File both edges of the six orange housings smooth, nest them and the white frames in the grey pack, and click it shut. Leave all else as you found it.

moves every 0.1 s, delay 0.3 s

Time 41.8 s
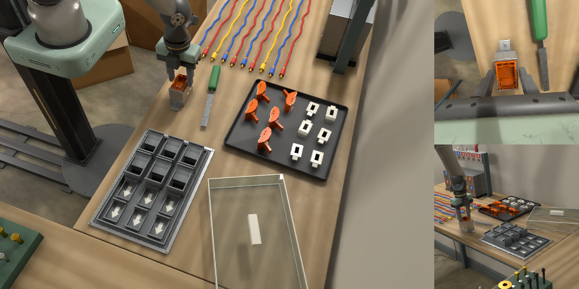C555 R476688438500600500594500465046e421557430

R500500500500500500485
hold
hold
hold
R500495500500500500495
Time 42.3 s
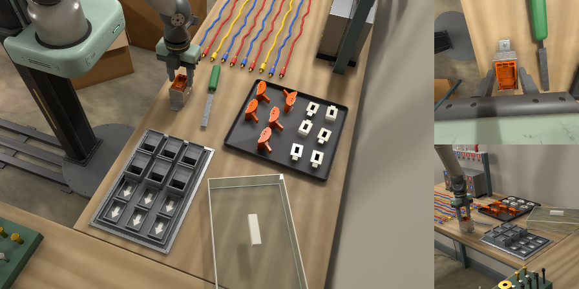C555 R476688438500600500594500465035e421558430

R500486500
R500474499
R500464498
R499465487501500501500
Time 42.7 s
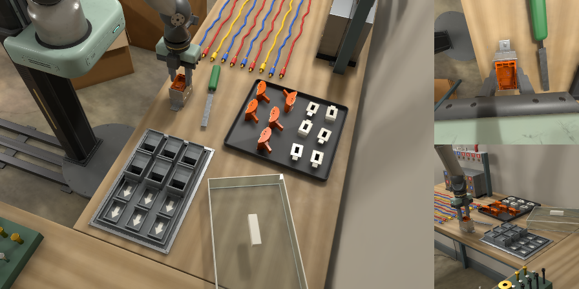C555 R476687438500600500594500465035e421557430

R497474469501500503500
R497486453501500504500
R496497443502500504500e492515470
R495506438502500504500e496521464
